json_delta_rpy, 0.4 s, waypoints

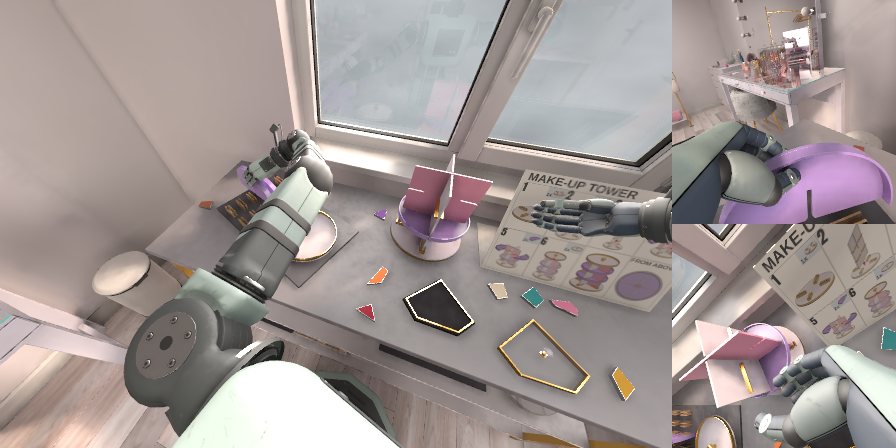R 587 -116 315, -8 97 -23, 57 -15 -81, 30, tips 12 18 104, 18 61 105, 3 61 106, -10 61 102. L 449 603 159, -7 65 -75, 99 -4 -13, 0, tips 14 -40 101, 18 -51 103, 3 -52 105, -10 -53 103. Base. Head 34 50. Camera 119 44 623, 53 36 -77, 56 -83 0

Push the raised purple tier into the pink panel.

{"right": {"position": {"x": 0.3, "y": 19.4, "z": 6.5}, "grip": 0.30, "thumb": {"thumb_x": 0.5, "thumb_y": 5.0, "thumb_z": -0.5}, "index": {"index_x": 0.0, "index_y": -3.2, "index_z": -0.5}, "middle": {"middle_x": 1.0, "middle_y": -2.5, "middle_z": -1.0}, "ring": {"ring_x": 0.0, "ring_y": -2.0, "ring_z": 0.0}}, "left": {"position": {"x": -5.9, "y": -4.0, "z": 20.2}, "rotation": {"roll": -0.1, "pitch": -1.1, "yaw": -3.8}, "thumb": {"thumb_x": 2.8, "thumb_y": -14.6, "thumb_z": -8.0}, "index": {"index_x": -0.5, "index_y": 9.0, "index_z": -3.3}, "middle": {"middle_x": 0.1, "middle_y": 2.7, "middle_z": -1.0}, "ring": {"ring_x": 0.0, "ring_y": -0.8, "ring_z": -0.1}}, "base": {"forward": 0.0, "left": 0.1, "turn_left": 0.0}, "head": {"pan": -0.2, "tilt": 0.0}}
